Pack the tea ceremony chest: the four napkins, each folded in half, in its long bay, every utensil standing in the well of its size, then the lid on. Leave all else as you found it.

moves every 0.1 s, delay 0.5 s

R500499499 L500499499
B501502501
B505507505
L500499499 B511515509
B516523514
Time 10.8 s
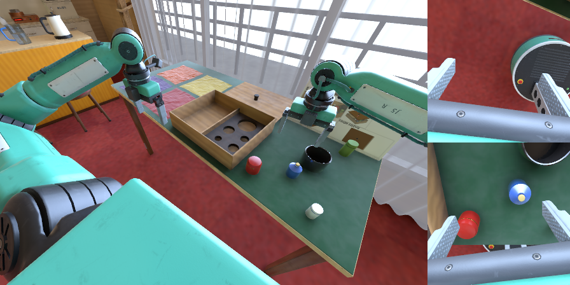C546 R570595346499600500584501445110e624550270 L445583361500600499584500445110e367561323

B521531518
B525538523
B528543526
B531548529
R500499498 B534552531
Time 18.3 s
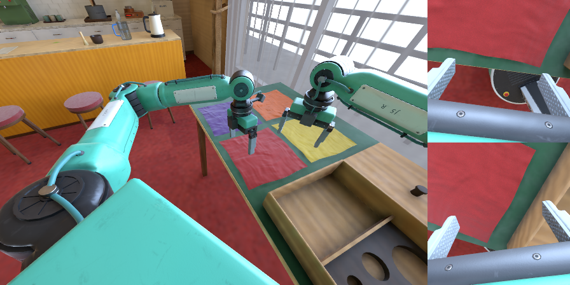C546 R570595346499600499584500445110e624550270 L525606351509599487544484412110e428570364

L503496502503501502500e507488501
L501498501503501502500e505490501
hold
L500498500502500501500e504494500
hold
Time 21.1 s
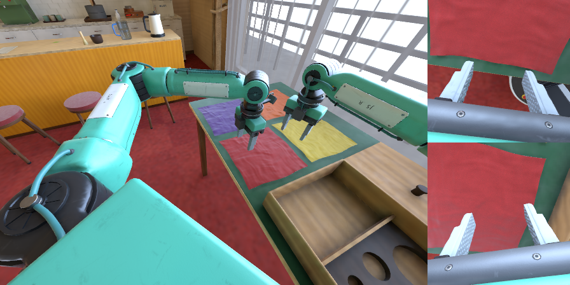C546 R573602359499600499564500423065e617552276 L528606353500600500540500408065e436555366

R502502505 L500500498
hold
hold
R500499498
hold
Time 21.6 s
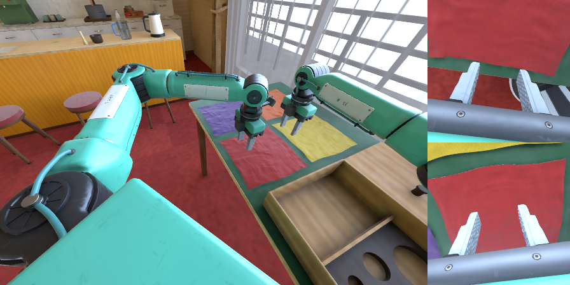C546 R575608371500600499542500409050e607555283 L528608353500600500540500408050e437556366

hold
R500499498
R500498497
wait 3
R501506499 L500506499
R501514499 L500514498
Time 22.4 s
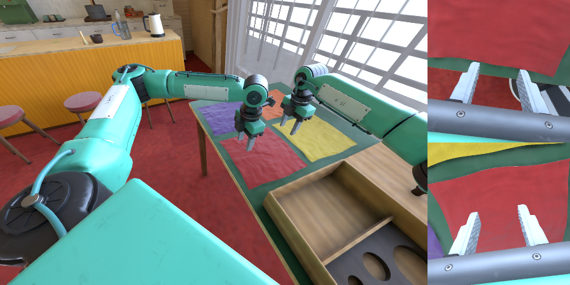C546 R575608372500600500540500408050e606556283 L528609353500600499540500408050e436556366

R502525500 L500524498
R503532501 L500531499501500500500
R503536501 L499535498e500513500
R503534500 L499534498
R502528499 L499526498
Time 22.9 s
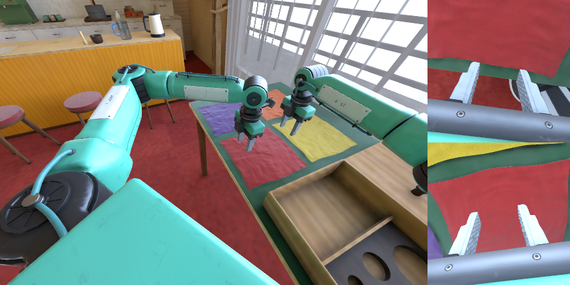C546 R575610372500600500540500408050e606556283 L528611353500600499540499408050e436556366

R502519499 L499518498
R501508500 L500509499
R500502499
hold
hold
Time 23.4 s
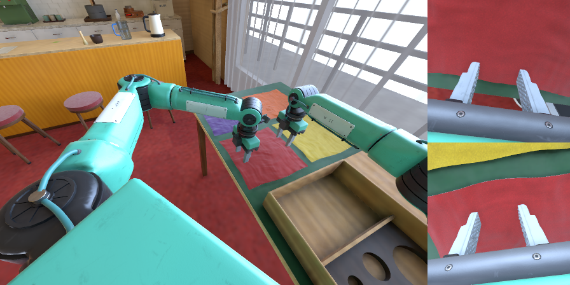C546 R577627373500600500540500408050e606565284 L528628352500600500540500408050e436563366

hold
R500500498 L500500499
R500501498 L500501499
R500502499 L500502499
R500502499 L500502499
R500502499 L500502498
R500502498 L500502498
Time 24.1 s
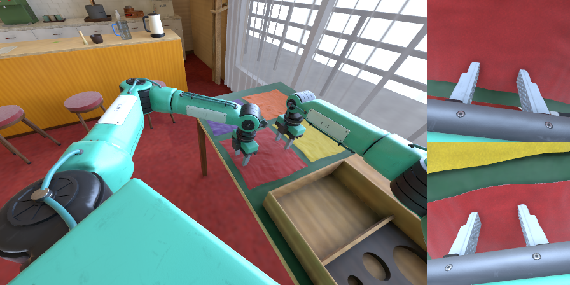C546 R577631373500600500540500408050e605567284 L528631352500600500540500408050e437566366

R500503498 L500502499
R500503499 L500502499
R501502499 L500502499
R500502499
hold
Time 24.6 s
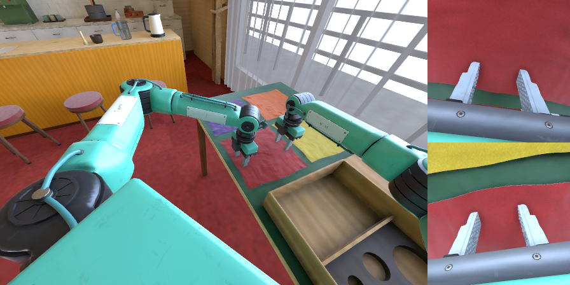C546 R577633373500600500540500408050e605568284 L528633352500600500540500408050e436567366

hold
hold
hold
R501502499
hold
R501502499500500500492 L500502499500499500492
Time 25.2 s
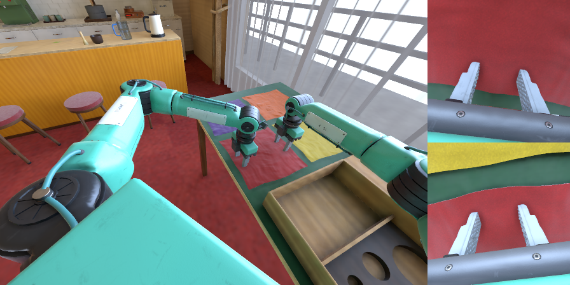C546 R577634373500600500540500408050e605569284 L528633353500600500540500408050e437567366

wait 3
R501502498499500500495 L500502499500501500495
hold
R500502498500500499493 L500502499500500500493
hold
R501503498500500500494 L500502499500500500494
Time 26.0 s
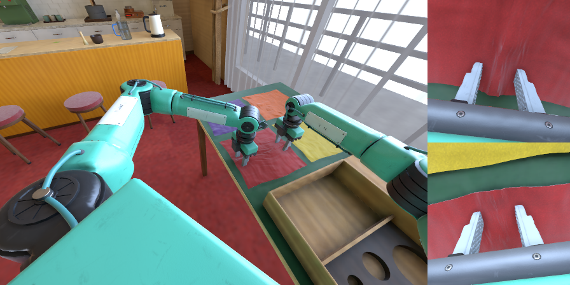C546 R577634373500600500540500408043e605569284 L528633353500600500541500409043e437567366

R501502498
R501502498499500500494 L500501499500500500494
L500502499
R501503499500500500494 L500502499500500500494
hold
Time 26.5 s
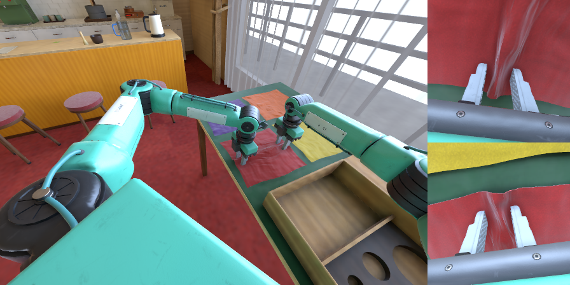C546 R577634373500600501540500408027e605569284 L528633353500600500540500408027e437567366

R501502498500500500494 L500502498500500500494
hold
R501502498499500500496 L500502499500500500494
L500502499500500500494
L500502499500500500495
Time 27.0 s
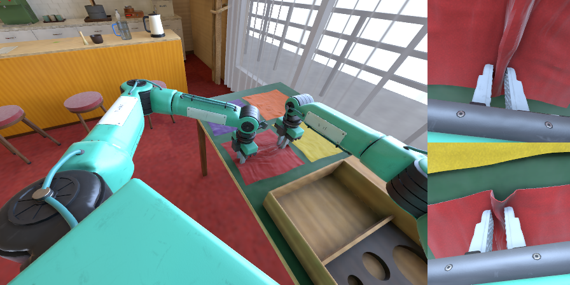C546 R577634373500600500540500408016e604569284 L528633353500600500540500408016e437567366

L500502499500500500495
R501503499 L500502499500500500495
hold
hold
R501502499
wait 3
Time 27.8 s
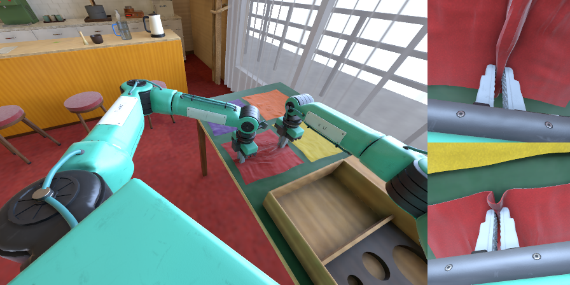C546 R577634373500600500540500408006e604569285 L528633353500600500540500408010e437567366

hold
hold
hold
hold
hold
hold
R501503499
hold
R501502499
hold
hold
hold
hold
hold
hold
hold
hold
R501503499
hold
R501502499
hold
hold
hold
hold
hold
hold
hold
hold
R501503499
hold
R501502499
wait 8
R501503499
hold
R501502499
hold
hold
hold
R501500499 L500501499
R501498499 L500498499
R500494499 L500494499
R500489498501500499500 L500490498
R500485498501500499495 L500487498
R500485498 L500485498
R500487499 L500486499
R501488499 L500488499
R501490499 L500491499500500501500
R500493498 L500494498
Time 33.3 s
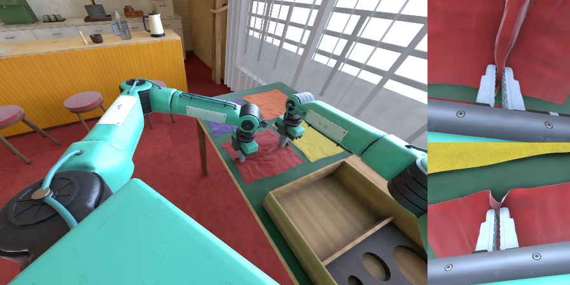C546 R577632373500600500540500408005e605568284 L528631352500600500540500408010e436566366

L500496498
L500498499
R501499499
hold
hold
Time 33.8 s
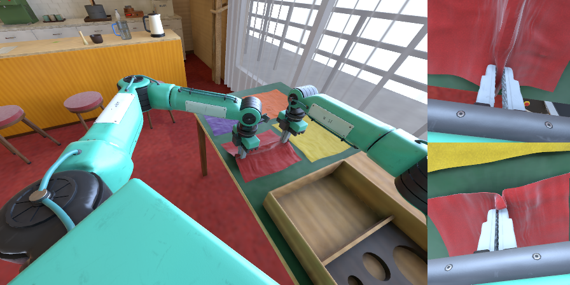C546 R577626373501600500540500408002e605564284 L528625352500600500540500408010e436564366

hold
R500494498 L500495498
R500490498 L500490498
R500486498 L500486499501499500500
R501485498 L500485499
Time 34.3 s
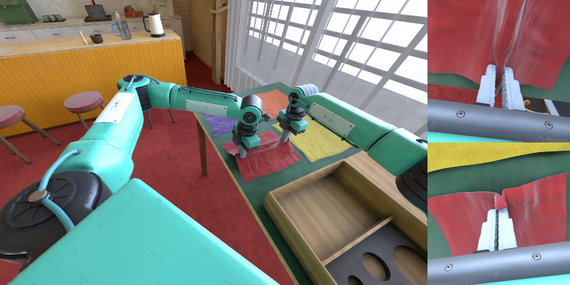C546 R577625373501600500540500408002e605564284 L528624352500600500540500408010e436563366

R501482499 L501483498500500500500
R501481498 L501481498
R501478498 L501478498e502489501
R501475498501501501500 L501475498e501486500
R501472498 L502472498
R502471497500500500500 L502471497
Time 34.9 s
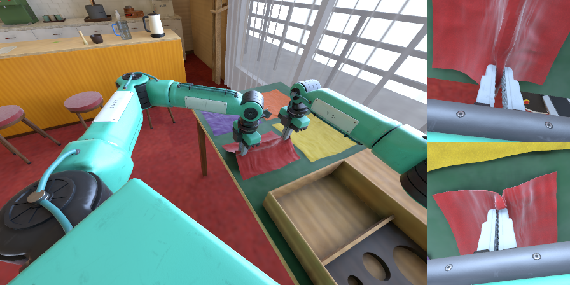C546 R577620373501600500540500408002e606562284 L528620352500600501541501409010e436561366

R503468496 L502469497
R504467495 L503468496
R509466491 L508466492
R513466486 L513465486
R517466480 L517467481e523480499
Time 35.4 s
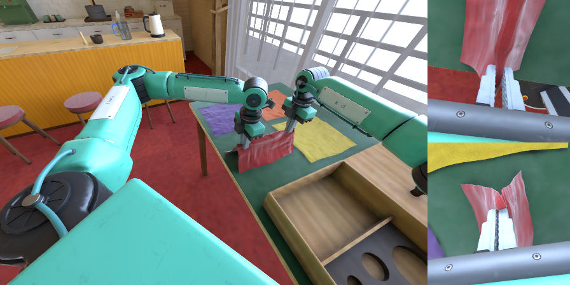C546 R577609373500600501539501408002e607556283 L528609352500600500540500408010e437556366

R519470477 L519471477e524482499
R519476476 L519476476
R517482476 L517482476
R516487475 L516487476
R515490475 L515490476
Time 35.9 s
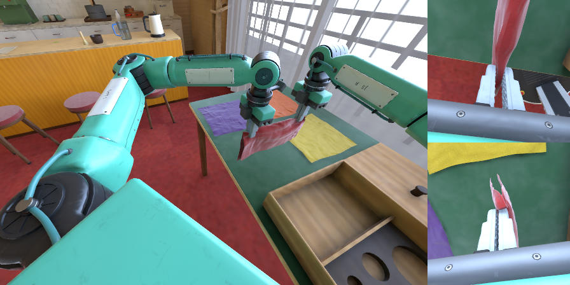C546 R581592369500600500540500408002e610547280 L532591349500600500540500409010e442549366

R514491476 L514492477
R513493478 L512493478
R511495480 L511494480
R509496482 L509496482
R508497484 L508498484
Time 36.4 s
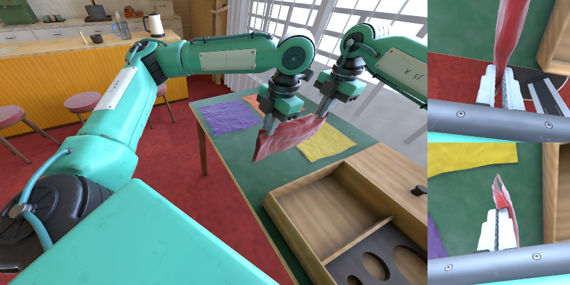C546 R590580358500600501540501408002e621541270 L541579337500600500540500408010e454540365

R507498486 L507499485e511495497
R506498487 L506499487e510495497
R505498489 L505498489
R502499493
L500499498
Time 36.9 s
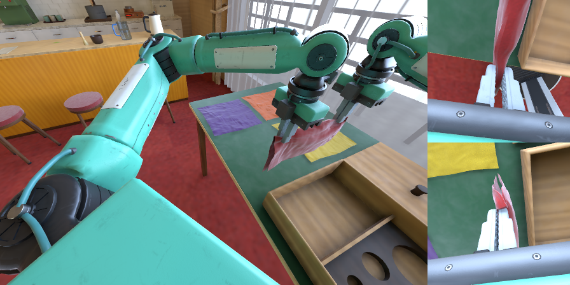C546 R596577347500600500540500408002e629541261 L548576327500600500540500408010e464537364

hold
hold
hold
hold
hold
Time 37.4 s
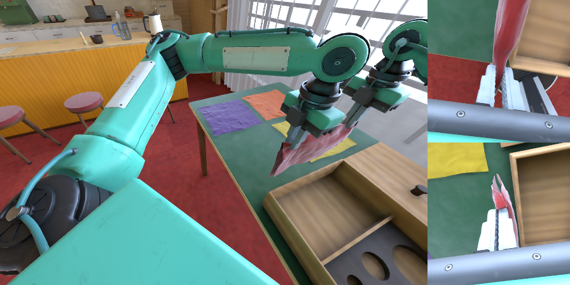C546 R600577341500600500540500408002e633541256 L551576321500600500540500408010e469535363

L498499499
hold
hold
hold
hold
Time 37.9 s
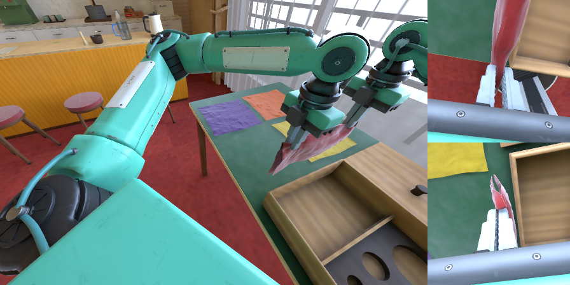C546 R600577341500600500540500408002e633541256 L551576321500600500540500408010e469535363

hold
hold
hold
hold
hold
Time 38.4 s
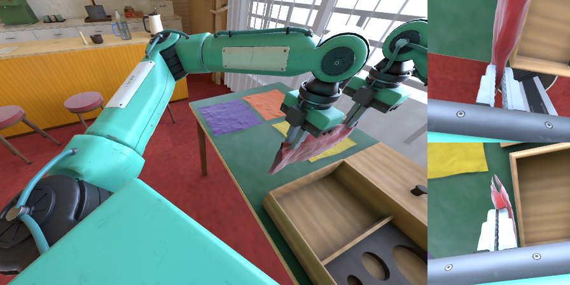C546 R600577341500600500540500408002e633541256 L550576321500600500540500408010e469535363

hold
hold
hold
hold
hold
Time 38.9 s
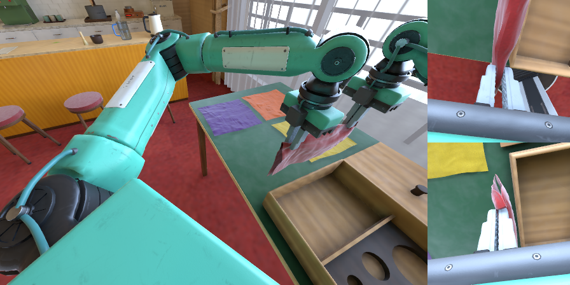C546 R600577341500600500540500408002e633541256 L550576321500600500540500408010e469535363

hold
R501499495 L501500495
R503499491 L503500491
R504499489 L504499489
R504499490 L503499489
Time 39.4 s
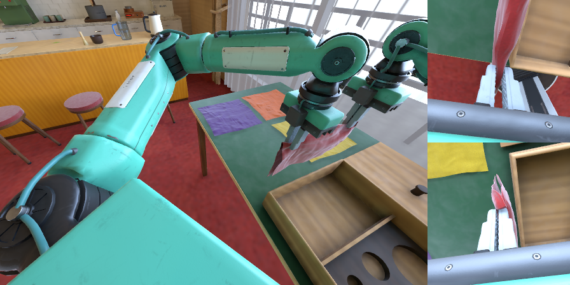C546 R600577341500600500540500408002e633541256 L550576321500600500540500408010e469535363

R504499490e505499492 L503500490
R503500490500499499500e505495490 L503500490500500499500
R504500489e504492491 L503500489
R504500489e505494489 L503500488
R504500489e505497490 L504500489
R504501489 L504501489
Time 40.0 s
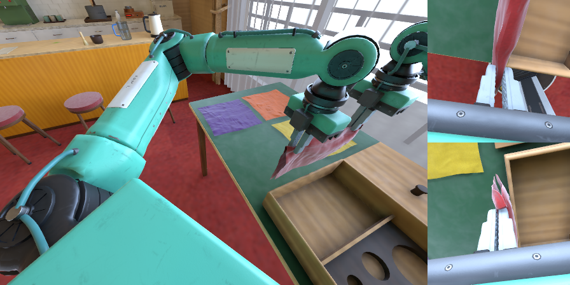C546 R601577338500600500540500408002e636542253 L552576317500600500540500408010e472535362

R504503489 L504504489
R504506489 L503507489
R504512490 L503512489
R503516491 L503516490
R502518493 L502518493
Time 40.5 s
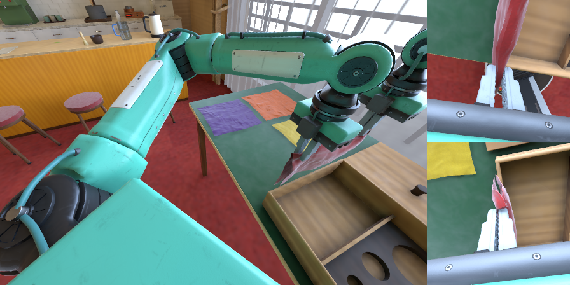C546 R604577332500600500540500409002e639538247 L554576312501600500540500408010e476534361

R501519496 L500519496
R500521498 L499521497
R500522498 L499522498
R500522497501500500500 L500522497
R502520496502500500500 L501520495501500501500
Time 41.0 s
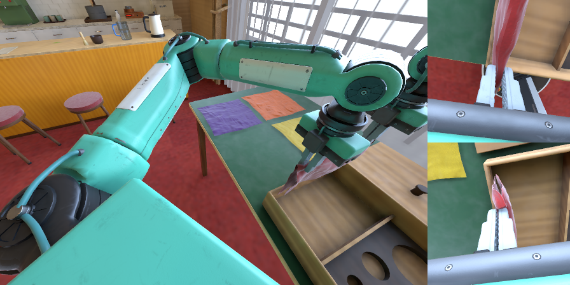C546 R606582327500600500540500409002e642541242 L557582307500600500540500408010e481536360

R503518492503500501500 L502519491503500501500
R505518487505500502500 L504518487505500502500
R506517485506500502500 L505517485506500502500e524498489
R507516484506500503500e510516474 L506516484506500503500
R506514484506500502500e509517474 L506514484506500502500
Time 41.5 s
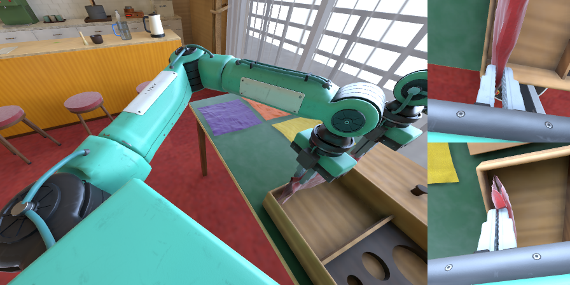C546 R607594326500600500540500408002e644547240 L558593305500600500540500408010e483542360

R506514484505500502500 L505514484505500502500
R506512485505500502500 L505513485504500502500
R506513485504500502500 L505513485504500502500
R505512485504500501500 L505512485504500502500
R505512486504500501500 L504512485504500501500
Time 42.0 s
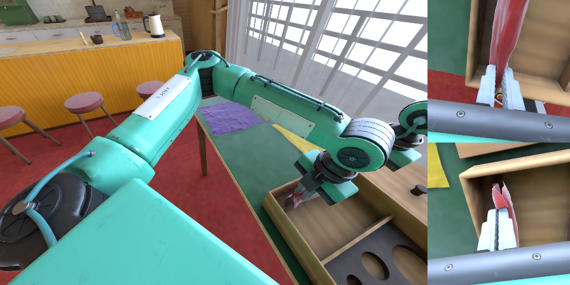C546 R609604320497600509540509409002e649554230 L560603299497600509540510409010e493543356

R505511487504500502500 L504511487504500501500
R504511488504500502500 L503511488504500502500
R504510489504500501500 L503510489504500502500
R504510489504500501500 L503510489504500501500
R504509490504500501500 L503509490503500501500
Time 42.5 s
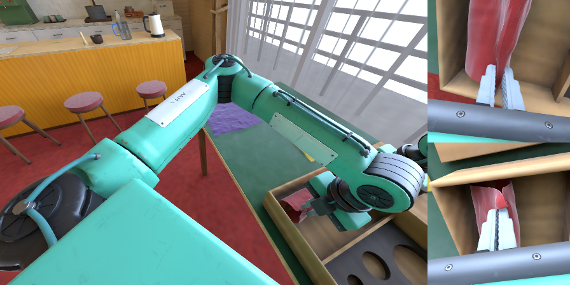C546 R613611311493598517540519410002e652560216 L564610291492598517539519410010e506544349

R503508491503500501500 L503508490503500501500
R503507492503500501500 L502508491503500501500
R502506492502500501500 L501507492502500501500
R502506493502500501500 L501506493502500501500
R502505494 L502505493
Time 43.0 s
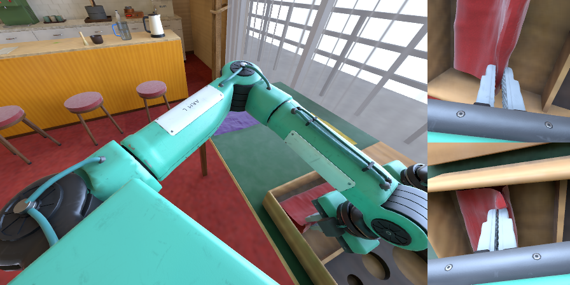C546 R616617305490596524539526412002e653564204 L567616285490596525539527412010e515546342

R502505493502500500500 L502505493501500501500
R502505493502500500500 L501505493501500501500
R502505494 L501505494
R502503495501500501500 L501504495501500500500
R500502497 L500502496
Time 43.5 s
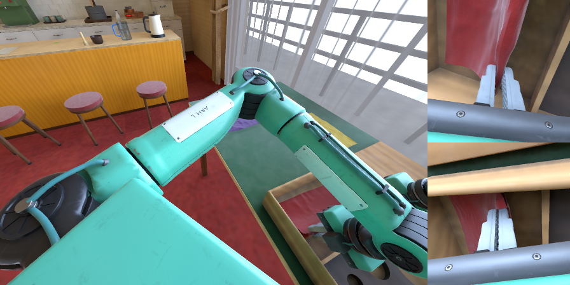C546 R617622301487595529538532413002e653566197 L569621280488595529538532413010e521548337

hold
R499499500
hold
hold
R499498500500500499520 L498499500500500500516
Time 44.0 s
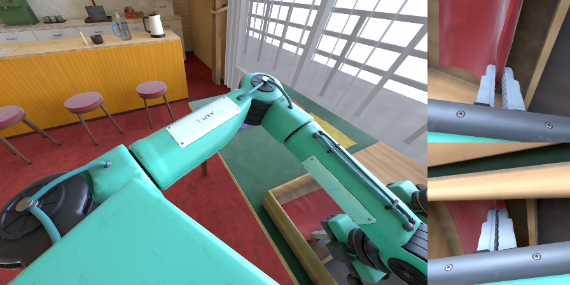C546 R619625298486594531538534414002e653567191 L570624277487594531538534414010e524550333

hold
hold
hold
hold
hold
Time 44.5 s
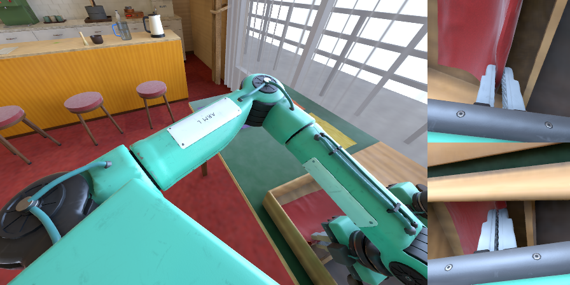C546 R619625297486594532538534414002e653567191 L570624277487594531538534414010e525550333

hold
hold
R498499500
hold
R498499500
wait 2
R499496499 L499496499
R499492497 L500492498
R499489496 L500489496
R499488495499500500503 L500488496499499499500e501493498
R500487495498500500500 L500487496
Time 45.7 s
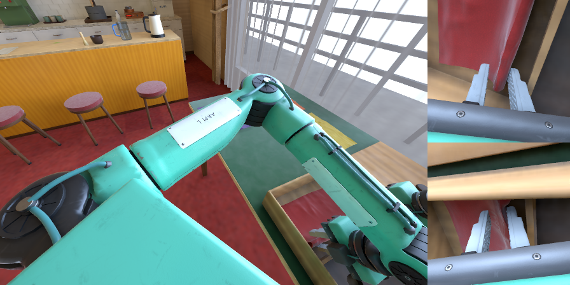C546 R619625298487594531538534414022e653567191 L570624277486594531538534414026e525550333

R500486495498500499503 L500486496499500499500
R499485495498500499500 L500485496498500499500
R499481495497501499503 L499482496497500499504
R498477498495501498500 L498477498495500498500
R496473502493500497504 L496473502493500497505
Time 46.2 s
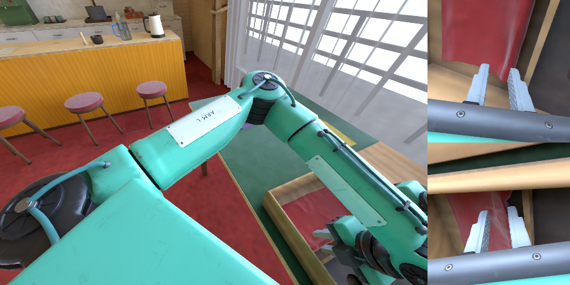C546 R619621296487594531538533414025e653566190 L571620276487594531539533414026e525548332

R493470508491500496500 L494470508492500496500
R491470513491500496505 L491470513491500496504
R488476519492500496500e498483542 L488476518491500496500
R486483523492500497505 L485484523492500497505
R483487529493500497500 L483489529493500497500e463504528
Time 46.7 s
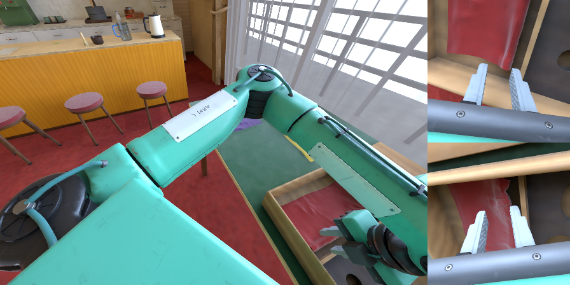C546 R619612295489596525538527412034e653563191 L571611274490596525539527412035e523545334

R480490534494500497505 L481491533494500497505e458504529
R478492538494500497500 L478492537495500498500e454505528
R477493540495500497500 L476493540495500498500e452507525
R476493542497500498500 L476494541496500499500
R476495541498500499500 L477495541498500499500
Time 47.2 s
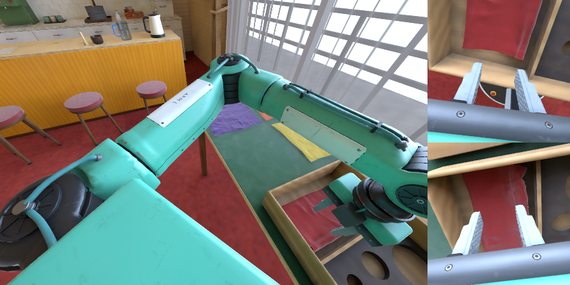C546 R614599304495599509540510409044e653555211 L565598283496599510540510409044e509543347

R477497540 L477497540
R478499539 L478499539
R478500538 L479501538
R479502537 L479502537
R480504535 L480504535
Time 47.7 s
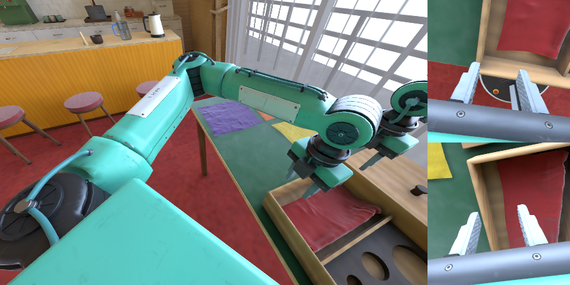C546 R603596324500600500540500408049e645550238 L554595304500600500541500409049e484546360

R481505533 L481505533
R482506531 L483506531e470503502
R484506528 L484506529
R486506525 L486505525
R487505522 L487505522
